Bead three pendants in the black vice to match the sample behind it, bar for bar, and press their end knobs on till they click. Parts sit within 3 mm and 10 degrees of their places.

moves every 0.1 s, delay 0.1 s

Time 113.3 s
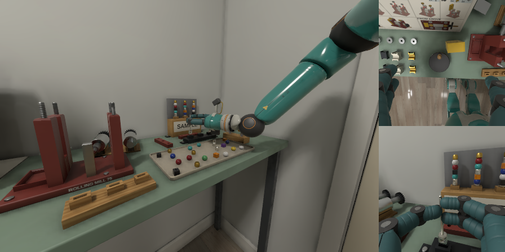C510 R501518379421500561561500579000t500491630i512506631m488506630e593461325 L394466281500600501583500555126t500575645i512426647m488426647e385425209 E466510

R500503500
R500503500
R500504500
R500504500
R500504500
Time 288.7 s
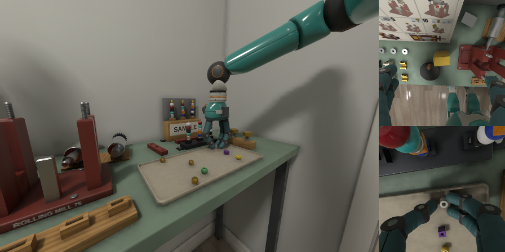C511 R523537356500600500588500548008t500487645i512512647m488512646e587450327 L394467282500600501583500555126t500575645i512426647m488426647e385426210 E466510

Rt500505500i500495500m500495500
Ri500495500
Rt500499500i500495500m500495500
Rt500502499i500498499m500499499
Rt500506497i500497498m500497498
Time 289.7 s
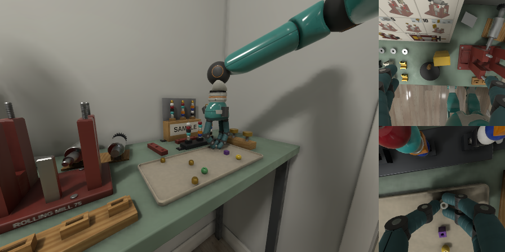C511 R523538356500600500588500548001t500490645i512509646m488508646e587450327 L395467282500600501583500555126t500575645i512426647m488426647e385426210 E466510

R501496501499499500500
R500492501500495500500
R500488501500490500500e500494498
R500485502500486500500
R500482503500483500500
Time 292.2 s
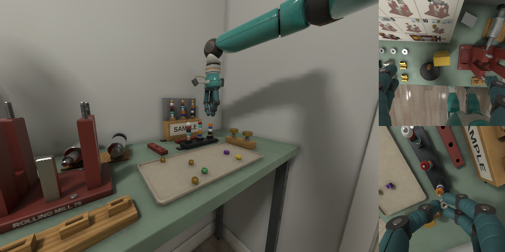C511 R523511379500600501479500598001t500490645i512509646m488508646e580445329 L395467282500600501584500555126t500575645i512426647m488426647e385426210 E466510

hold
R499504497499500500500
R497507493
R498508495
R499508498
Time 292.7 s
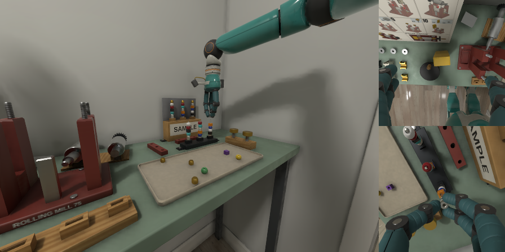C511 R523513377500600500479500598001t500490645i512509646m488508646e580446329 L395467282500600501583500555126t500575645i512426647m488426647e385426210 E466510

R500511500
R500513500
R500509500
R500503500
hold
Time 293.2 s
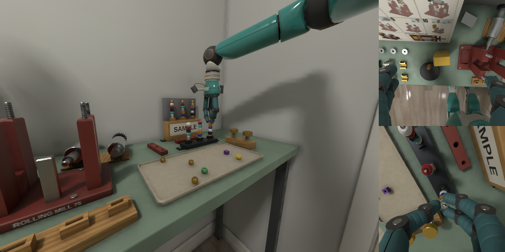C511 R523518377500600500479500598001t500490645i512509646m488508646e580447330 L395467282500600501583500555126t500575645i512426647m488426647e385426210 E466510

hold
Rt500502499i500497499m500499499
Rt500501500i500499500m500499500
Rt500498500i500502500m500502500
Rt500497500i500503500m500503500
Rt500496500i500504500m500505500
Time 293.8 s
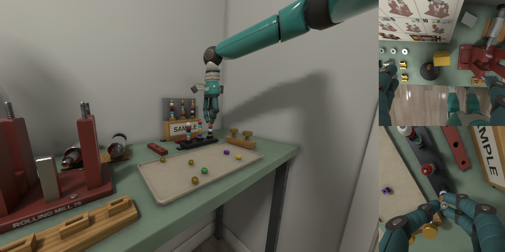C511 R523518377500600500479500598004t500489645i512511647m488509646e580447330 L395467282500600501583500555126t500575645i512426647m488426647e385426210 E466510

Rt500493500i500508500m500509500
Rm500509500
Ri500504500m500506500
Rt500498500
hold
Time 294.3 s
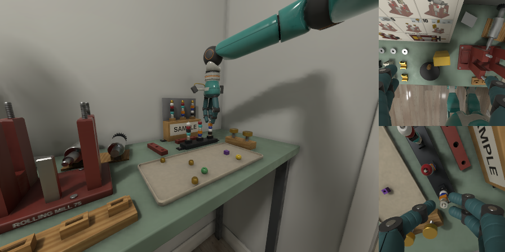C511 R523518377500600500479500598020t500481646i512518647m488518646e580447330 L395467282500600501583500555126t500575645i512426647m488426647e385426210 E466510

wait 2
R500494500
R500482500
R496480490500498501500
R488489471500494500500e507492494
R483499457500491500500e506493495
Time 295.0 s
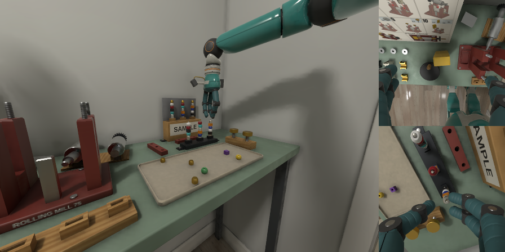C511 R520512372500600500475500597020t500481646i512518647m488518646e582445328 L395467282500600501584500555126t500575645i512426647m488426647e385426210 E466510

R481504454500491500500
R482508455499491500500
R482511455499491500500
R481513455500491500500
R482515456500491500500
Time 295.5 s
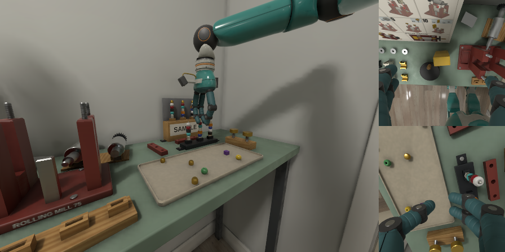C511 R510516347500600500459500591020t500481646i512518647m488518646e582444328 L395467282500600501583500555126t500575645i512426647m488426647e385426210 E466510

R483519458499491500500e487498505
R484524460499491501500
R487527467500491501500
R491528477499493500500
R495521487499496500500
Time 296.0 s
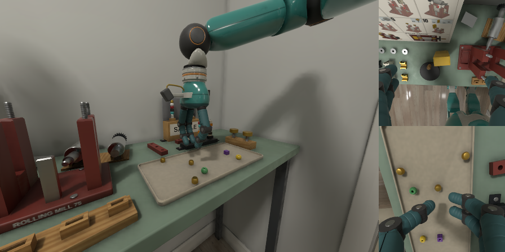C511 R502529328500600500445500584020t500481646i512518647m488518646e573446332 L395467282500600501584500555126t500575645i512426647m488426647e385426210 E466510

R498510494
R500502499500499500500
hold
R500500501
R500501501t500501500i500499500
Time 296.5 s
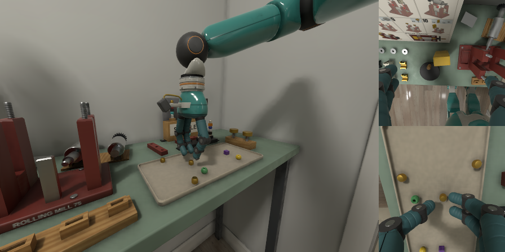C511 R502532326500600500443500582020t500481646i512518647m488518646e572447332 L395467282500600501584500555126t500575645i512426647m488426647e385426210 E466510

R500504500t500510496i500492497m500493498
R500506500t500503500i500497500m500498500
R501506500t500509497i500493498m500494498
R501506500t500518491i500485494m500485494
R500506500t500502500i500499500m500499500
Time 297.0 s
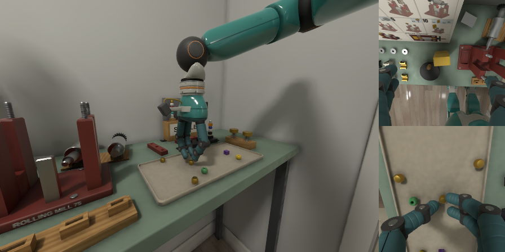C511 R502535327500600500443500582001t500492642i512509644m488511644e572448333 L395467282500600501583500555126t500575645i512426647m488426647e385426210 E466510

R500506500t500492504i500505503m500504503
R500505500i500509504
R500505500i500505502m500504502
R500505500
R500503500t500499500
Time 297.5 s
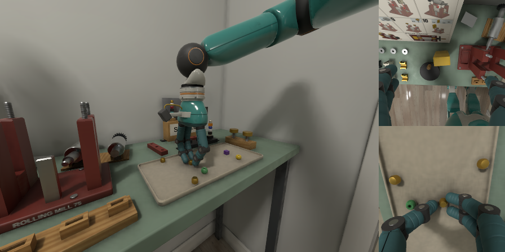C511 R502537326500600500443500582012t500485645i512514647m488514646e571449334 L395467282500600501583500555126t500575645i512426647m488426647e385426210 E466510

hold
Rt500499500i500501500
hold
Rt500499500
Rt500504500i500496500m500496500
hold
Rm500496500
Rt500505500i500495500m500496500
Rt500499500i500500501m500496500
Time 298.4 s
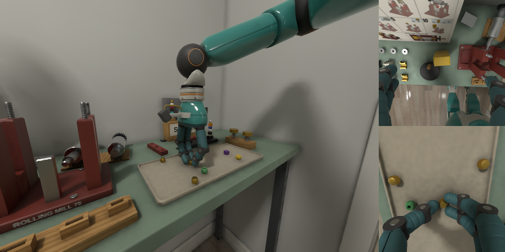C511 R502537326500600500443500582007t500487645i512511647m488511646e571449334 L395467282500600501583500555126t500575645i512426647m488426647e385426210 E466510

Rt500499500i500501500m500496500
Rt500501500i500499500m500501500
Rt500505498i500497499m500499499
Rt500509497i500494498m500497498
Rt500510496i500492497m500494497
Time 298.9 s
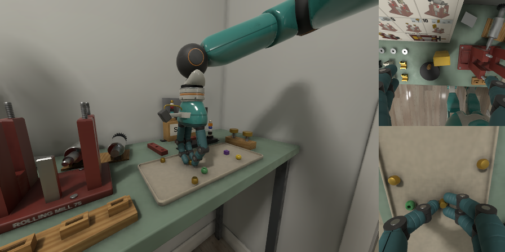C511 R502537327500600500443500582003t500489645i512510647m488509646e571449334 L395467282500600501583500555126t500575645i512426647m488426647e385426210 E466510

R501502500500500500500t500508497
Rm500494498
R501502499
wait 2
R501500499
R501495500
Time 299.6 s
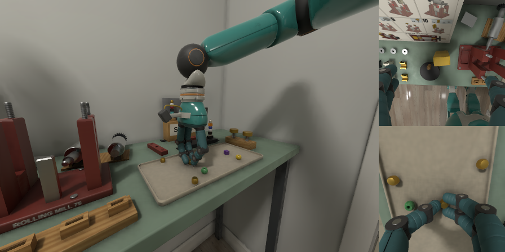C511 R502538326500600500443500582001t500490645i512509646m488508646e571449334 L395467282500600501583500555126t500575645i512426647m488426647e385426210 E466510

R502485504
R504474510e511488493
R507468519
R511467527
R514471534
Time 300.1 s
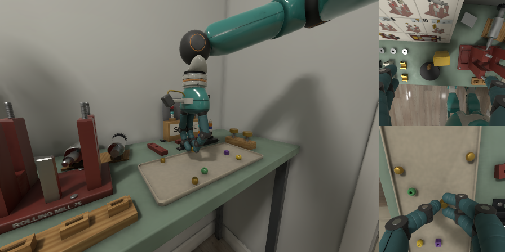C511 R505526333500600500443500582001t500490645i512509646m488508646e578445330 L395467282500600501583500555126t500575645i512426647m488426647e385426210 E466510

R515475538
R516479541
R516483543
R517487544
R517490544e499499500
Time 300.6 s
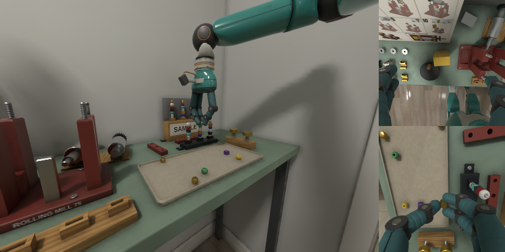C511 R513514354500600499443500582001t500490645i512509646m488508646e583445327 L395467282500600501583500555126t500575645i512426647m488426647e385426210 E466510

R518493545e497499501
R516495544501500500500e494501503
R515499538
R512501531
R507501518
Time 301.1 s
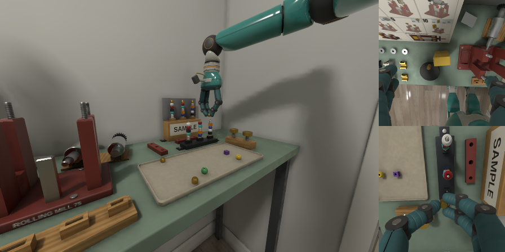C511 R522511377500600499443500582001t500490645i512509646m488508646e580446329 L395467282500600501583500555126t500575645i512426647m488426647e385426210 E466510

hold
hold
hold
R499503496
R498506492
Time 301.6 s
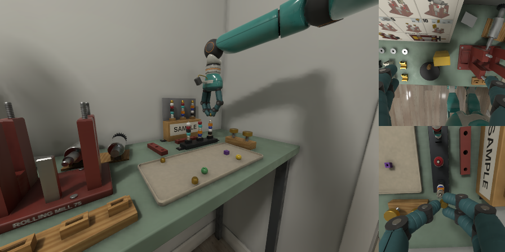C511 R523511379500600500443500582001t500490645i512509646m488508646e580446329 L395467282500600501583500555126t500575645i512426647m488426647e385426210 E466510

R498507494
R499505498
R500504500
hold
R500501500
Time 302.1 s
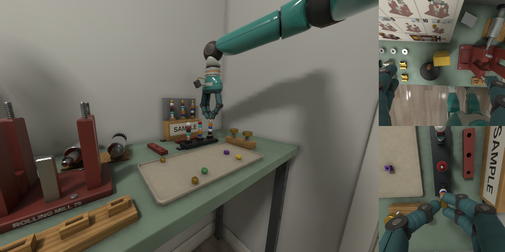C511 R523514378500600500443500582001t500490645i512509646m488508646e580447329 L395467282500600501583500555126t500575645i512426647m488426647e385426210 E466510

R500501500
hold
R500500500
hold
Rt500505498i500495498m500496498
Rt500502499i500498499m500499499
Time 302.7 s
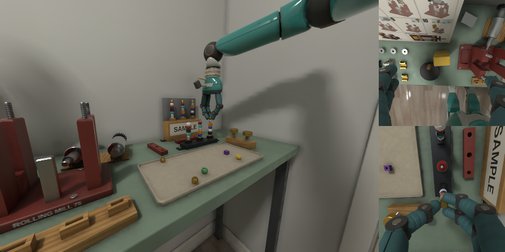C511 R523514377500600500443500582002t500490645i512509646m488508646e580447329 L395467282500600501584500555126t500575645i512426647m488426647e385426210 E466510

Rt500499500i500501500m500501500
Rt500498500i500502500m500502500
Rt500497500i500503500m500503500
Rt500497500i500503500m500503500
Ri500503500m500503500
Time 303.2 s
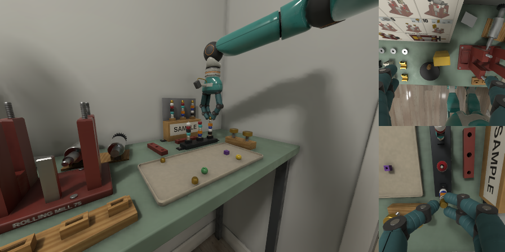C511 R523514377500600500443500582008t500487645i512512646m488511646e580447329 L395467282500600501584500555126t500575645i512426647m488426647e385426210 E466510

Rm500503500
Rt500499500
hold
Rt500499500m500501500
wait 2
R501500499
hold
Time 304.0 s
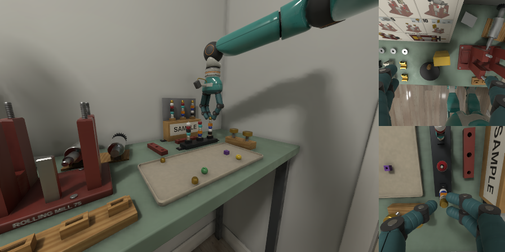C511 R523514377500600500443500582012t500485645i512514646m488514646e580447329 L395467282500600501583500555126t500575645i512426647m488426647e385426210 E466510

R500497499
R500493500
R501491504
R502491507
R501494505
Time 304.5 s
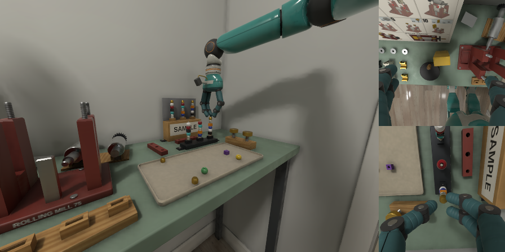C511 R523511379500600500443500582012t500485645i512514646m488514646e580446329 L395467282500600501583500555126t500575645i512426647m488426647e385426210 E466510

R500498502
hold
hold
Rt500505500i500495500m500496500
hold
hold
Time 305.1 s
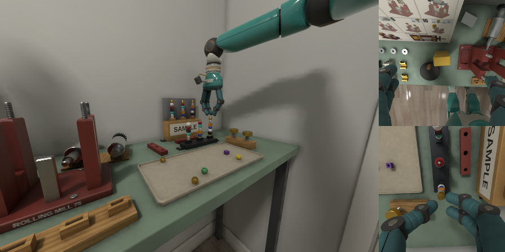C511 R523510379500600500443500582005t500488645i512511647m488511646e580446329 L395467282500600501583500555126t500575645i512426647m488426647e385426210 E466510

Rt500505500i500495500m500496500
Rt500505500i500495500
Ri500495500m500496500
R500501500t500503500m500496500
R500502500t500500501i500499500m500499500
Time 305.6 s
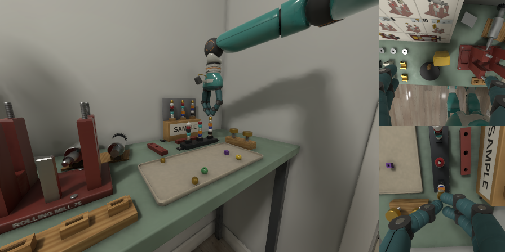C511 R523511379500600500443500582000t500494645i512505647m488507646e580446329 L395467282500600501583500555126t500575645i512426647m488426647e385426210 E466510

R500504500t500503499i500497499m500499500
R500505500t500507497i500494498m500496499
R500504500t500509496i500493497m500494498
R500504500t500507497i500495498m500496498
R500506500500500499500t500505498i500496499m500499499
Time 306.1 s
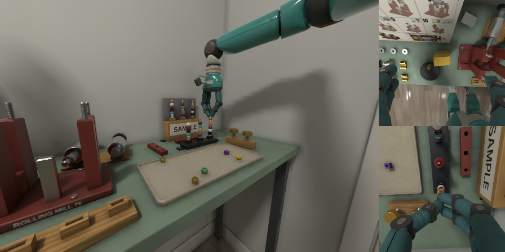C511 R523512379499600500443499582000t500495645i512504646m488504646e580446330 L395467282500600501584500555126t500575645i512426647m488426647e385426210 E466510

R501507500
R501508500
R501509500
R501511500
R502512500
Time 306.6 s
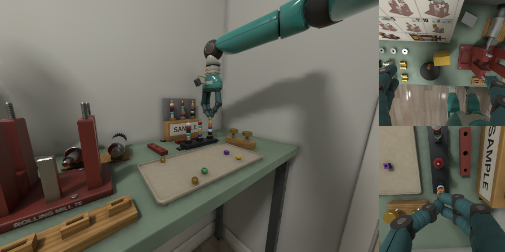C511 R523512379499600501443499582000t500495645i512504646m488505646e580447330 L395467282500600501583500555126t500575645i512426647m488426647e385427210 E466510

R502512499
R502514499
R502514500
hold
hold
R503512500
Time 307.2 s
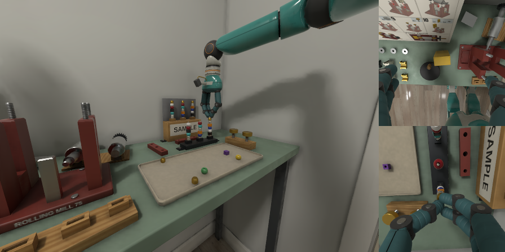C511 R523512380499600501443499582000t500495645i512504646m488505646e580447330 L395467282500600501583500555126t500575645i512426647m488426647e385427210 E466510

R503510500
R502508500
R502506500
R502504500
R501502500
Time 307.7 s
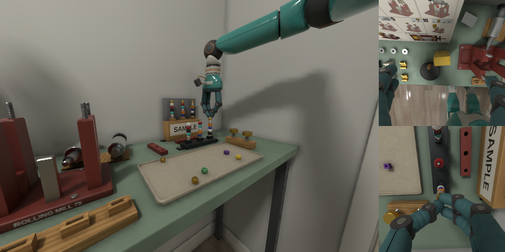C511 R523512379500600500443500582000t500495645i512504646m488505646e580447330 L395467282500600501583500555126t500575645i512426647m488426647e385426210 E466510

R501500500
R501497500
R506493497i500496498m500498499e506494495
R510489495t500505498
R508492496t500506497i500495498m500497499
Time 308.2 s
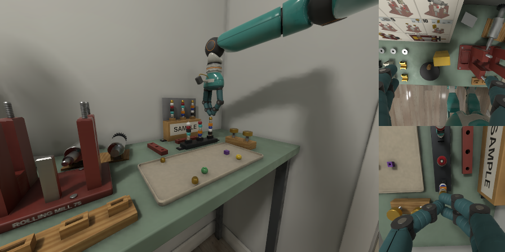C511 R526508378500600500443500582000t500496645i512504646m488505646e582445328 L395467282500600501584500555126t500575645i512426647m488426647e385426210 E466510

Rt500507497i500494498m500496499
R501501500
Ri500495498
Rt500504498i500496498m500497499
R500500500t500500499i500499499m500501500
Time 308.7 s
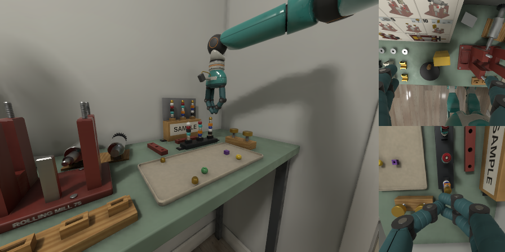C511 R526508377500600500443500582000t500496645i512504647m488505646e583445328 L395467282500600501584500555126t500575645i512426647m488426647e385426210 E466510

Rm500501500
Rt500502499m500499500
Rt500503499i500498499
R497500491500496500500t500501500i500499500m500500499
R493499479500491500500t500495500i500505500m500505500
R490499469500487500500t500490500i500509500m500509500
R487500462500483500500t500490500i500510500m500509501
